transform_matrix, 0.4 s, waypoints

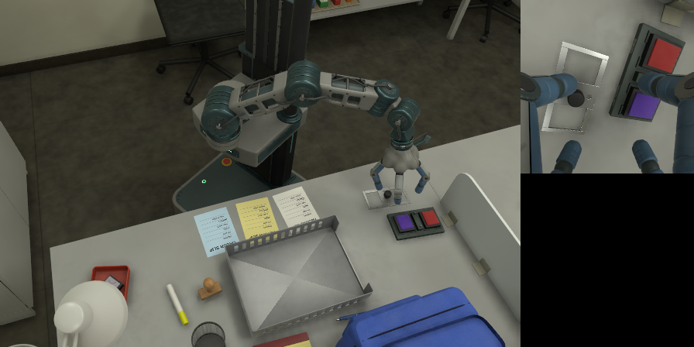R -34 609 93, 8 29 -95, 89 40 19, 91, tips 0 -55 158, 56 0 158, 0 55 158, -56 0 158. Base. Camera 874 776 1240, -47 -36 -81, -65 76 3
matrix: -0.442 0.894 0.077 -0.034 0.868 0.404 0.288 0.609 0.227 0.194 -0.954 0.093; gripper: 0.091; thumb: 0.000 -0.055 0.158; index: 0.056 0.000 0.158; middle: 0.000 0.055 0.158; ring: -0.056 0.000 0.158
base: 0.000 0.000 0.000

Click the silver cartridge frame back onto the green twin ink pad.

matrix: -0.319 0.933 0.169 -0.054 0.910 0.252 0.329 0.582 0.264 0.259 -0.929 0.079; gripper: 0.052; thumb: 0.000 -0.034 0.158; index: 0.036 0.000 0.158; middle: 0.000 0.035 0.158; ring: -0.036 0.000 0.158
base: 0.000 0.000 -0.001
